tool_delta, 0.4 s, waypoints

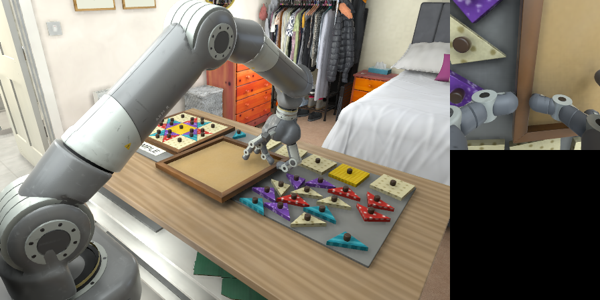R 156 491 887, -11 99 11, -72 -15 68, 12, tips 0 -20 158, 30 95 176, 0 15 161, -30 95 176. Base. Camera 533, 0 44 90, 100 1 0

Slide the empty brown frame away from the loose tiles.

R498502507500500500488t500505498i500500500m500492495r500500500 B500500501
